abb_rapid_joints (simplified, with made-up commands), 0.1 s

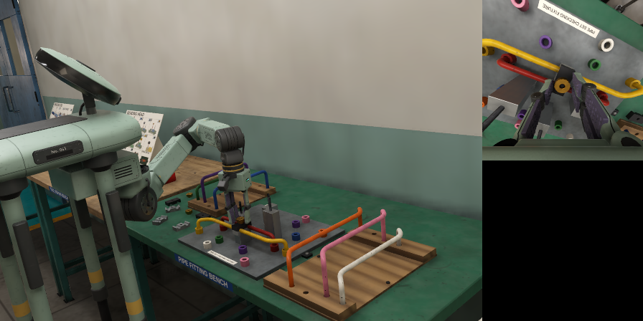R joints -26 110 68 130 60 93 48, 454 -233 88, 0 0 -100, -39 92 0, 34. Torso joints 599. Base. Camera -365 -1365 652, 58 77 -27, 77 -62 -13
MoveAbsJ [-25.9,110.1,67.7,129.9,60.5,93.0,48.3], v10, fine, tool0;
g_MoveTo 34.2;
Set_torso [598.6];
Set_base [0.0,0.0,0.0];

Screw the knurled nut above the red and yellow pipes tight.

MoveAbsJ [-26.3,110.9,68.2,130.1,60.2,92.2,21.0], v40, fine, tool0;
Set_torso [600.0];
Set_base [0.0,-0.1,0.0];
